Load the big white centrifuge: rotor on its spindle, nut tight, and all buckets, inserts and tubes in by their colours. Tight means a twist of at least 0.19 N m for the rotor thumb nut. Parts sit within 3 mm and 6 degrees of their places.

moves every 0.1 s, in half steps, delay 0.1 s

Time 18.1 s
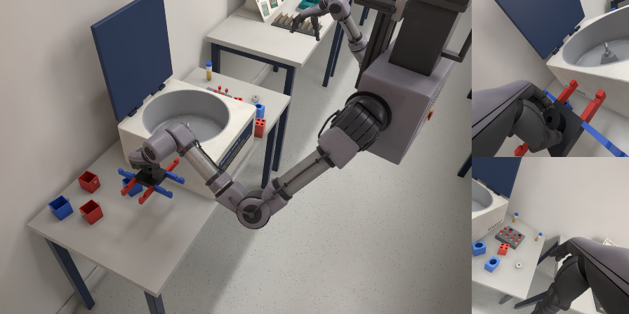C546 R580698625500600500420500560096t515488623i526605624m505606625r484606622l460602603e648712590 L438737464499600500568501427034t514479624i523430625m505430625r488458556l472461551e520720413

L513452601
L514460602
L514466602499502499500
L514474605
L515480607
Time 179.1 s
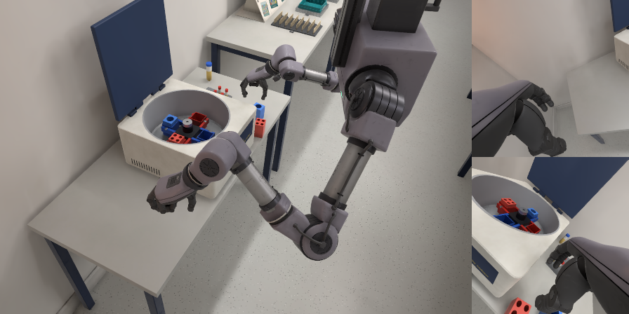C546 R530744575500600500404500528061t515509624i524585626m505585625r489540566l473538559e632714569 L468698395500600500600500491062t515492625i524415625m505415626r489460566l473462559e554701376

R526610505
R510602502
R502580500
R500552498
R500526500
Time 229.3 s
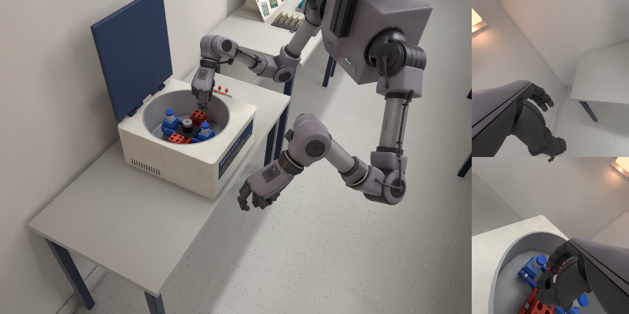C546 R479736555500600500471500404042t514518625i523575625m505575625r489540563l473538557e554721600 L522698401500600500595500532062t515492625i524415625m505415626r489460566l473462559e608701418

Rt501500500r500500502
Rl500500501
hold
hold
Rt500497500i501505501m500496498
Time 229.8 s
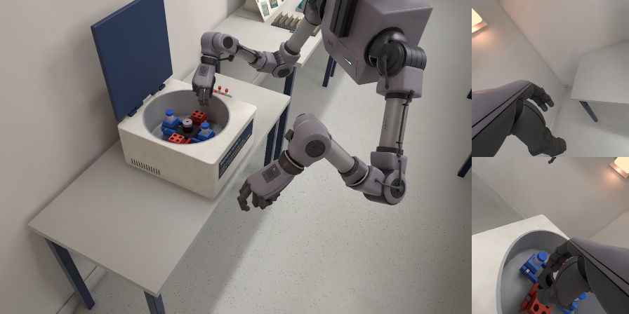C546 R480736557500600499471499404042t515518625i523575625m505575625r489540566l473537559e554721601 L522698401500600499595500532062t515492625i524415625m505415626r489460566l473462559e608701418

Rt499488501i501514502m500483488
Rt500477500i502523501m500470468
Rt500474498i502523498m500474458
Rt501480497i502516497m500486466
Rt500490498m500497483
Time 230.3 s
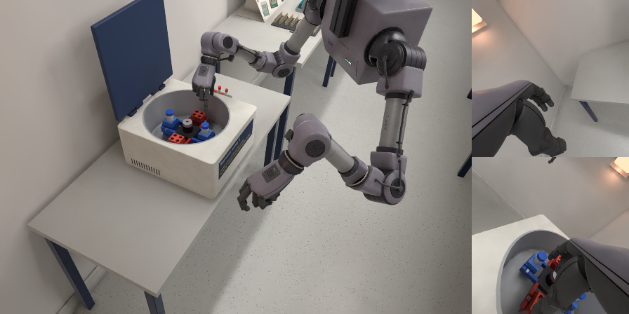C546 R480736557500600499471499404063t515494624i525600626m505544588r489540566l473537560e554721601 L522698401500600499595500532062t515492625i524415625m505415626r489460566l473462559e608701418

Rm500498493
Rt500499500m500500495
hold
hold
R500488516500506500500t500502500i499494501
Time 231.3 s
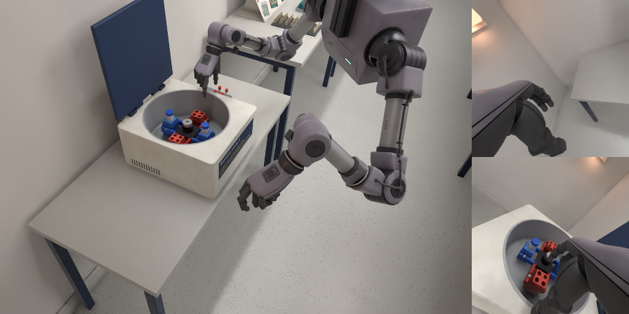C546 R481733579501600501441501419052t515499624i524589625m505543574r489540566l473537560e562709634 L522698401500600500595500532062t515492625i524415625m505415626r489460566l473462559e608701418

R505540611500566500500t500511500i499489500
R505558600500566500500t500511500i499489500
R505582586500566502500t500511500i499489500
R504598571500564502500t500511500i500495500
R504610550500560502500t500509500i500495500
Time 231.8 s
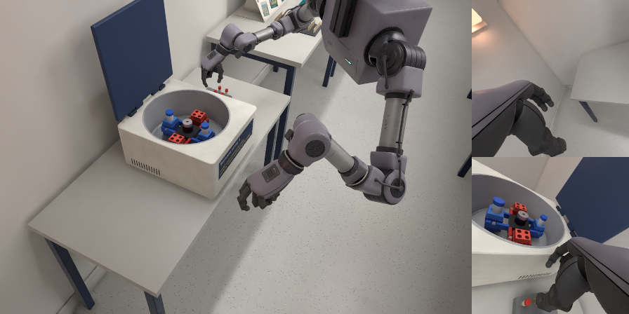C546 R482751605501600499405501469027t515516624i523572626m505543574r489540566l473537560e578699649 L522698401500600499595500532062t515492625i524415625m505415626r489460566l473462559e608701418

R503608530502550500500t500504500i500499500
R502586509502530500500t500500499i500493499m500500499l500500499
R500556500502514500500t500499500i500499500m500501500l500501500
R500530500t500503500i500499500m500500501l500501500
R500512500t500503500i500499500m500500501l500500501
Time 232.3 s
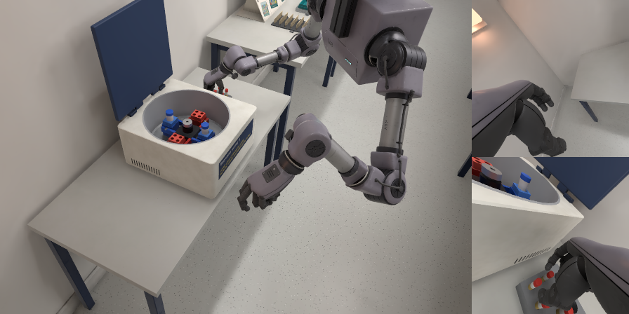C546 R482770609501600500400501494022t515519624i522568625m505544574r489540566l473538559e584713633 L522698401500600499595500532062t515492625i524415625m505415626r489460566l473462559e608701418

Rt500508499i499493498m500500498r500500498l500500499
Rt500501500i500501500m500500499r500500501l500499500
Rt500502500i500499500r500500501
Rt500498501i501505501m500500501r500500501
Rm500500501
hold
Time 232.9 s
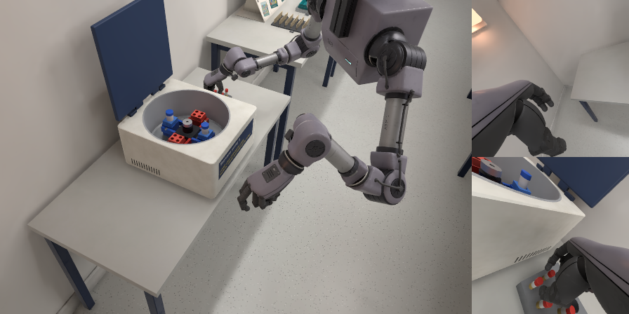C546 R482771609500600500400500494018t515523624i522569625m505544574r489540566l473537559e585714631 L522698401500600499595500532062t515492625i524415625m505415626r489460566l473462559e608701418

R500502500t500502500i500499500
R502510499t500506500i500496500
R503518497
R503526497t500505500i500496500
R500528498t500505500i500496500
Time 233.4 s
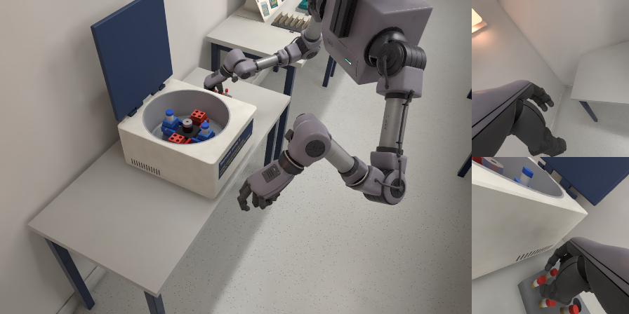C546 R482774608500600500400500494012t515528624i522566625m505544574r489540566l473537559e585715630 L522698401500600499595500532062t515492625i524415625m505415626r489460566l473462559e608701418

R500522500i500496500
R500514500t500504500i500496500
Rt500504500i500496500
Rt500504500i500496500
Rt500501500i500499500
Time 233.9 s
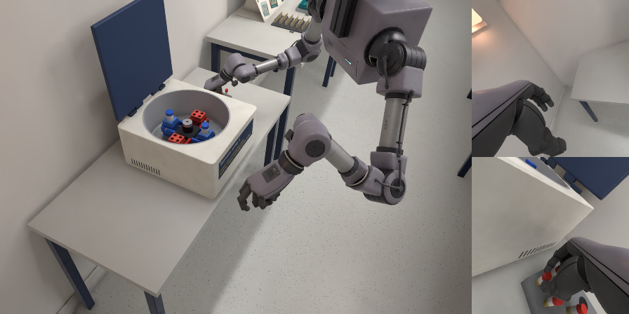C546 R483778608500600500400500494004t515533625i522561626m505544574r489540566l473537559e585717627 L522698401500600499595500532062t515492625i524415625m505415626r489460566l473462559e608701418

Rt500504499i500496499m500500499
R502498500t501508497i500492497m500500497r500500497l500500498
R500482500t501511496i499489496
R500466500i499490496m500500497r500500497l500500497
R500456502500502500500t502511497i499489497m500500497r500500497
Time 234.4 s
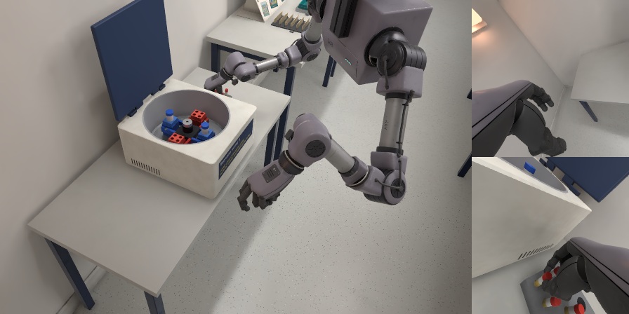C546 R482775608500600500400500494002t514535624i522559625m505544572r489540563l473537558e585716628 L522698401500600499595500532062t515492625i524415625m505415626r489460566l473462559e608701418

R500450502i499489496m500500497r500500497l500500498
R500440500m500500497r500500497l500500498
R500426500500498500500m500500497r500500497l500500498
R499406498500494500500
R494386490500490500500m500500497r500501497l500501498
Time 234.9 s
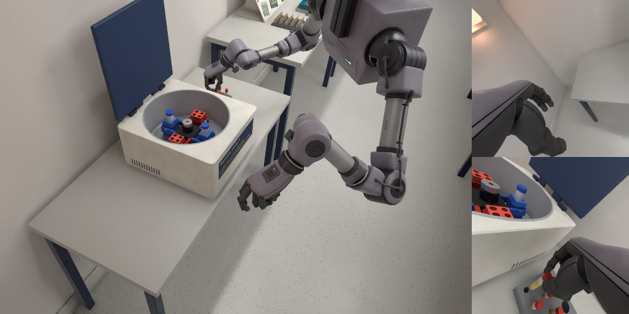C546 R483758608500600500400500493002t514535624i521559625m505544567r489540559l473537555e584709638 L522698401500600499595500532062t515492625i524415625m505415626r489460566l473462559e608701418

R488380476500486500500
R481382460498482500500t503512496m500500497l500501498
R474392442499480498500m500501498r500501499l500501498
R467410428500480498500
R461428411500480500500
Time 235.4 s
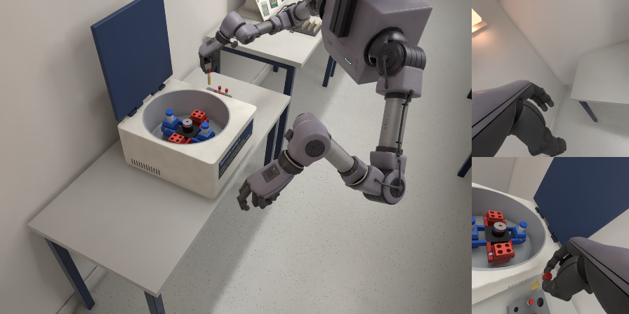C546 R478727598500600500402500478001t514535624i522559625m505544563r488541556l473539552e569693652 L522698401500600499595500532062t515492625i524415625m505415626r489460566l473462559e608701418

R456446404498478500500t504511497r500502499l500501499
R452460397500478500500
R450472390502476500500
R450488380500476500500
R449500384500476500500
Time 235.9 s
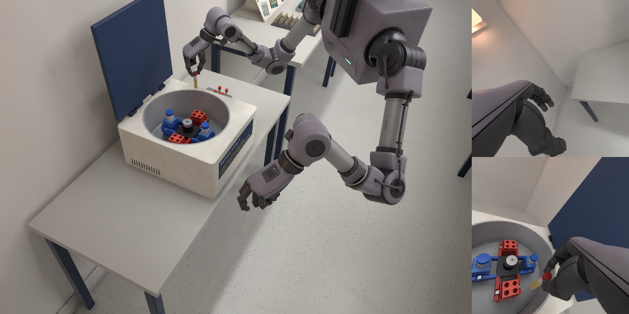C546 R465715570500600499409500458002t515535624i522559625m505545563r488543555l472540551e548718603 L522698401500600499595500532062t515492625i524415625m505415626r489460566l473462559e608701418

R449514386502476500500
R447526385502478500500
R450540388500480500500
R454554397500482502500
R462570416500484502500
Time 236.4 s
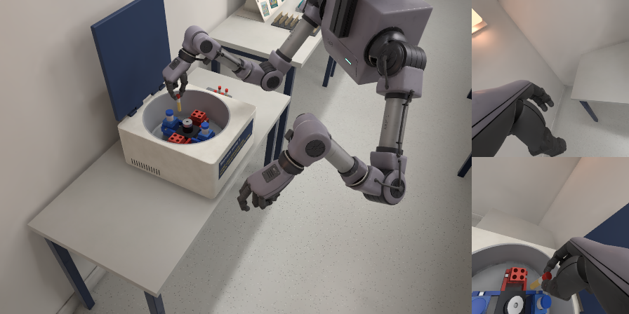C546 R451721538501600500420501440002t515535624i522559625m505545563r488543555l472540551e538712565 L522698401500600499595500532062t515492625i524415625m505415626r489460566l473462559e608701418

R470582432500486502500
R479576460500490502500
R491560485500494502500
R498538501
hold
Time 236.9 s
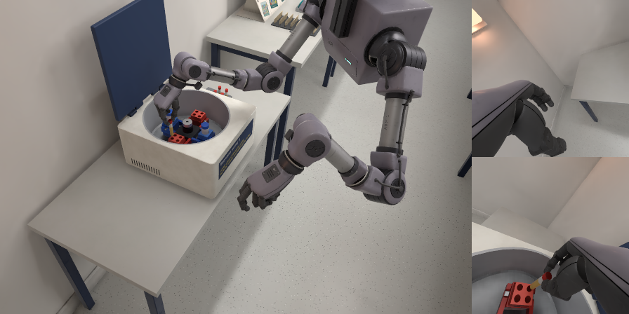C546 R446739525501600500427501431002t515535624i522559625m505545563r488543555l472540551e537709558 L522698401500600499595500532062t515492625i524415625m505415626r489460566l473462559e608701418

R499504504
hold
hold
R500500500
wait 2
R500502500
R500506500498500501500
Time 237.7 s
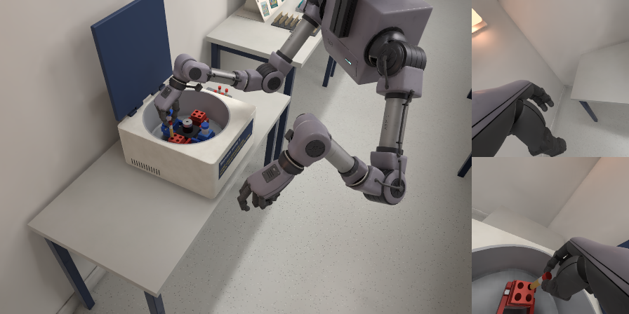C546 R445740525500600500427500432002t515535624i522559625m505545563r488543555l472540551e538710558 L522698401500600499595500532062t515492625i524415625m505415626r489460566l473462559e608701418

R500508500497500503500
R500508500498500501500
R500512500
R500516500
R502522500
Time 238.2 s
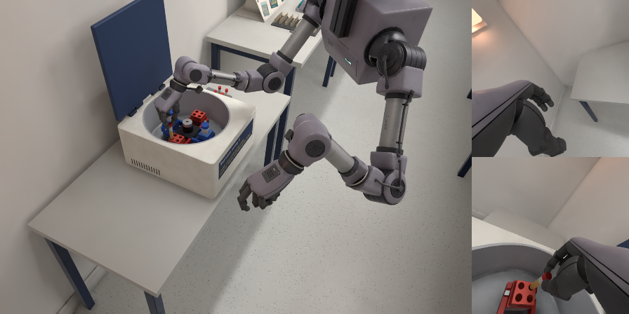C546 R445742525499600498427498432002t515535624i522559625m505545563r488543555l472540551e539710559 L522698401500600499595500532062t515492625i524415625m505415626r489460566l473462559e608701418

R502526500
R500528500
R500528500
R500526500500500502500
R500526500
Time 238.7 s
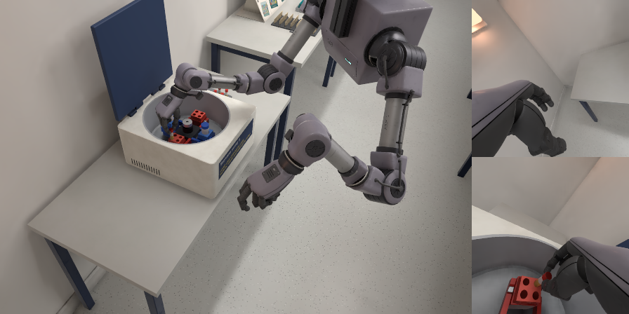C546 R445750525499600498427498432002t515535624i522559625m505545563r488543555l472540551e540712560 L522698401500600499595500532062t515492625i524415625m505415626r489460566l473462559e608701418

R500522500
R500516500
hold
hold
hold
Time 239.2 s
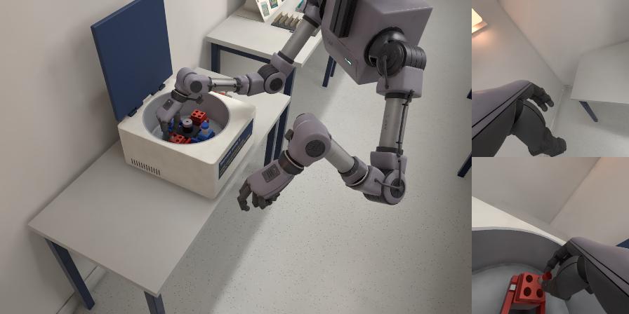C546 R445754525498600498427497432002t515535624i522559625m505545563r488543555l472540551e541712561 L522698401500600499595500532062t515492625i524415625m505415626r489460566l473462559e608701418

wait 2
Rt501506498i499495498
Rt500501500i500499500
Rt500499500i500501500
R500498500
R500482500t500499500i500501500
R501460504t500499500i500501500
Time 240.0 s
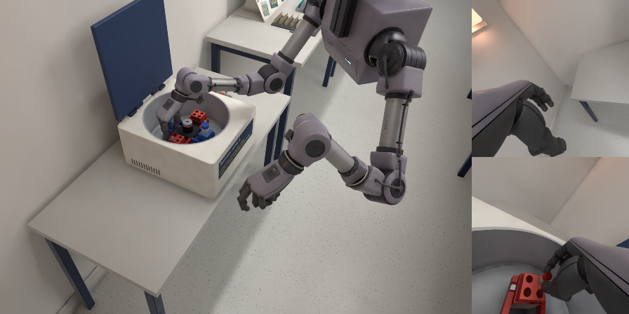C546 R445752525499600498427498432005t515533624i522561625m505545563r488543555l472540551e540712560 L522698401500600499595500532062t515492625i524415625m505415626r489460566l473462559e608701418

R506436518500506500500t500495500i500505500m500500501
R512420540500512498500t501491500i501508500m500499505r500498505l500499504
R523428572500516498500t501491500m500500506r500497506l500499505
R530446599500520498500t500494500m500500506r500499506l500499506
R537466613500522498500m500500506r500499505l500499505
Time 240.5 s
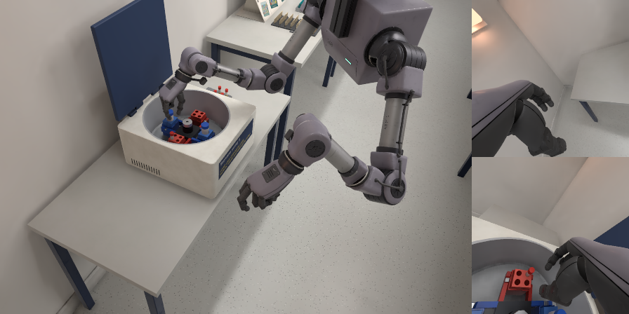C546 R450734540499600498419498441018t515524624i522569625m505544569r489541561l473539555e543715568 L522698401500600499595500532062t515492625i524415625m505415626r489460566l473462559e608701418

R538480617500524498500m500499505r500499505l500499504
R537492621500526498500
R538500619500526498500
R539508620500526498500m500500501
R538518617500526498500
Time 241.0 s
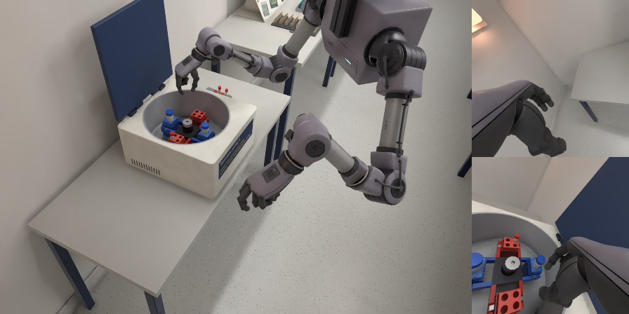C546 R461732573499600499408499462018t515523624i522570626m505543574r489540566l473538559e553721600 L522698401500600500595500532062t515492625i524415625m505415626r489460566l473462559e608701418

R536526617502526499500
R537532615502526499500
R538544611500524498500
R533554604500522500500
R528574592500520500500
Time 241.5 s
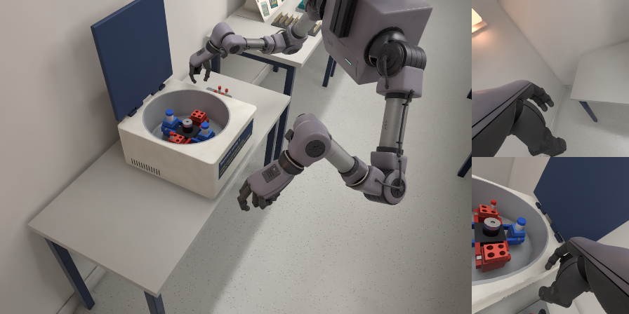C546 R470741601500600500402500483018t515523624i522570626m505543574r489540566l473538559e566711633 L522698401500600500595500532062t515492625i524415625m505415626r489460566l473462559e608701418

R521590570500518500500
R515600539500512500500
R507600514500506500500
R502582500
R499556498
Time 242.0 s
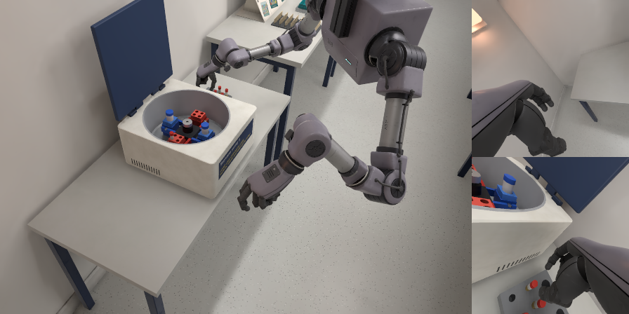C546 R474768613501600499400501494018t515523624i522570626m505543574r489540566l473538559e577711635 L522698401500600499595500532062t515492625i524415625m505415626r489460566l473462559e608701418

R498526500
R500508502
hold
hold
hold
R500508498t500504500i500497500
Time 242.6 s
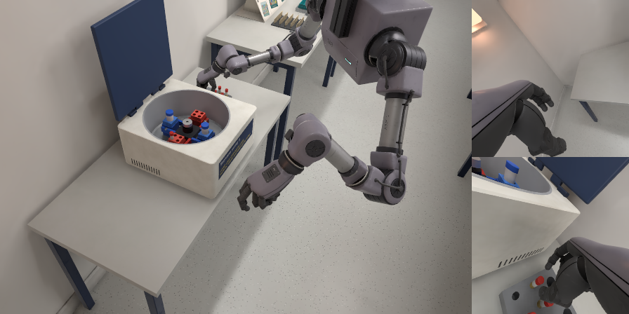C546 R474771614500600500400500494018t515523624i522570626m505543574r489540566l473538559e577713632 L522698401500600499595500532062t515492625i524415625m505415626r489460566l473462559e608701418

R500518498t500505500i499495500
R500524498t500505500
R500524500t500505500i499495500
R500518500t500505500i499495500
R500512500i499495500
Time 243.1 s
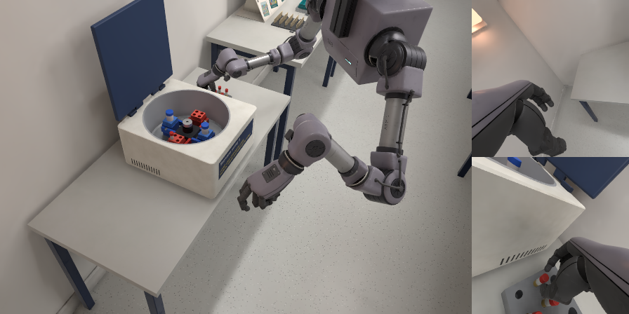C546 R474776613500600500400500494010t515529624i522564626m505543574r489540566l473538559e577715629 L522698401500600499595500532062t515492625i524415625m505415626r489460566l473462559e608701418

Rt500505500i499495500
Rt500505500i499495500
Rt500501500i500499500
Rt501504498i500495498m500500499
R502498500t501508497i499491496m500500497r500500497l500500498
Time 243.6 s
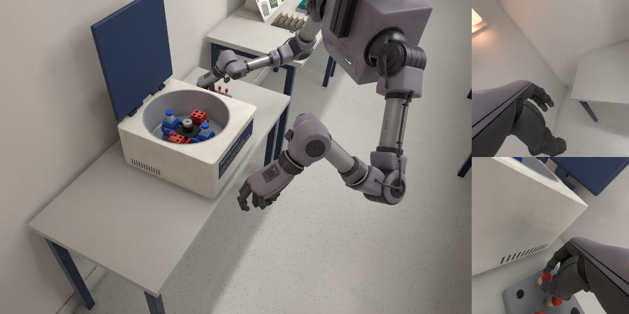C546 R474777613500600500400500494003t515533625i522560626m505543574r489540566l473538559e577716628 L522698401500600499595500532062t515492625i524415625m505415626r489460566l473462559e608701418

R502484500t502512496i499488495
R500468500m500500497r500500497l500500497
R500458502m500500497r500500497
R500452500m500500497l500500498
R500444500500500500500m500500497r500500497l500500498
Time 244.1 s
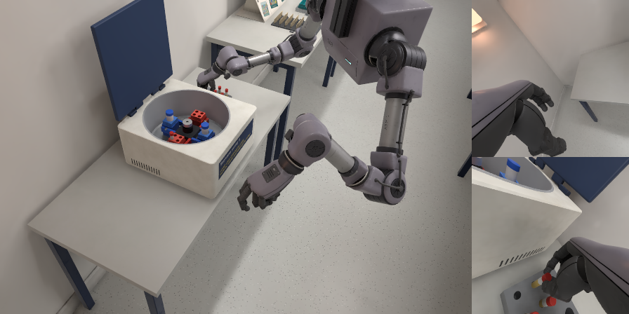C546 R474771613500600500400500494002t514534624i521558625m505544570r489540562l473538556e578713632 L522698401500600499595500532062t515492625i524415625m505415626r489460566l473462559e608701418

R500432500
R498408500m500500497r500501497l500501498
R498392500
R496382491500494500500m500500497r500501498l500501498
R493384478500488500500
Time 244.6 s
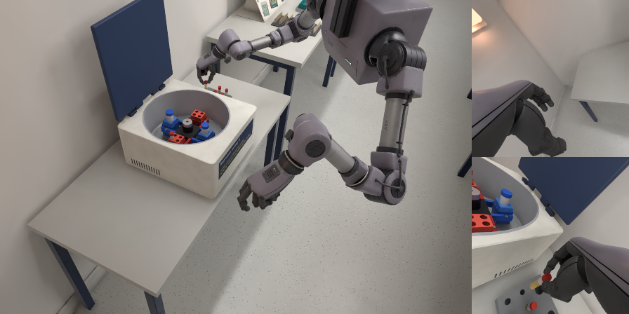C546 R474749613500600500400500494002t514534624i521558625m505544566r488541558l473538554e574700647 L522698401500600499595500532062t515492625i524415625m505415626r489460566l473462559e608701418

R486398449500482500500m500501498r500501499l500501498
R481416423498476500500
R476430399498472500500
R472442394500470500500t503511497m500501499r500501499l500501499
R471454387500470500500
